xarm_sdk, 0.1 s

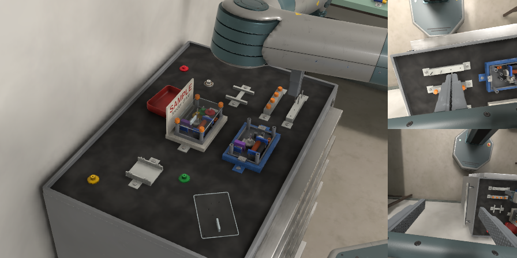R 472 -225 416, 0 0 -100, 0 100 0, 128. L 448 119 77, 0 0 -100, -8 100 0, 1. Base. Camera 122 1153 858, 38 -65 -66, -85 -53 3
right.set_servo_cartesian([471.5, -225.3, 415.9, 179.9, -0.1, -180.0])
right.set_gripper_position(850)
left.set_servo_cartesian([447.6, 119.3, 76.9, 179.8, 0.2, -175.6])
left.set_gripper_position(9)
base.move(0.0, 0.0, 0.0)

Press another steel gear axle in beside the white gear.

right.set_servo_cartesian([471.0, -226.0, 415.9, 180.0, 0.0, -180.0])
left.set_servo_cartesian([458.9, 163.2, 117.1, 179.8, 0.1, -181.2])
left.set_gripper_position(2)
